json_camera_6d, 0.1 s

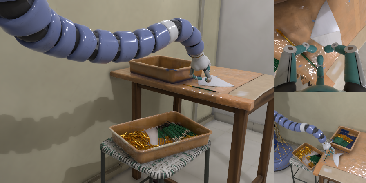R 340 -63 1335, 38 68 62, 91 -17 -37, 24, tips 0 -20 133, 17 10 133, -17 10 133. Camera 1124, 0 -96 -29
{"arm": {"position": [0.340, -0.063, 1.335], "rotation": [0.143, -0.708, 0.692, 0.914, -0.174, -0.367], "gripper": 0.024, "thumb": [0.000, -0.020, 0.133], "index": [0.017, 0.010, 0.133], "middle": [-0.017, 0.010, 0.133]}}

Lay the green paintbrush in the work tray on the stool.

{"arm": {"position": [0.340, -0.057, 1.337], "rotation": [0.143, -0.707, 0.692, 0.914, -0.174, -0.367], "gripper": 0.024, "thumb": [0.000, -0.020, 0.133], "index": [0.017, 0.010, 0.133], "middle": [-0.017, 0.010, 0.133]}}
